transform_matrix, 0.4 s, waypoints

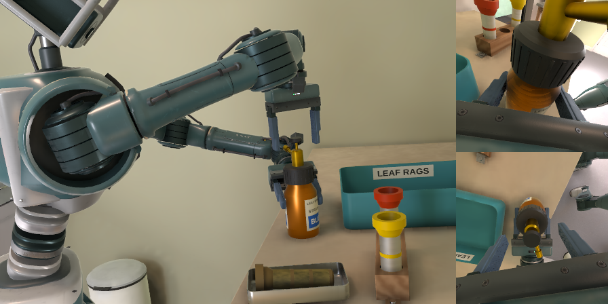R 508 -6 1035, 0 0 -100, -100 3 0, 84. L 507 -8 900, -24 -91 -35, -97 25 1, 72. Base. Camera 15 -1061 1280, 29 93 -21, 94 -32 -11
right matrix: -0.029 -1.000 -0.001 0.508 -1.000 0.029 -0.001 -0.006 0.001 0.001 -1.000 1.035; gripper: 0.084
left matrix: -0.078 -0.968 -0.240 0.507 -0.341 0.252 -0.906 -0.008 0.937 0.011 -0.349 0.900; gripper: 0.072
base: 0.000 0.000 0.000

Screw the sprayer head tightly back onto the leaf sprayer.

right matrix: 0.075 -0.997 -0.001 0.507 -0.997 -0.075 -0.001 -0.006 0.001 0.001 -1.000 0.990
left matrix: -0.080 -0.968 -0.237 0.507 -0.342 0.250 -0.906 -0.008 0.936 0.009 -0.351 0.900; gripper: 0.062
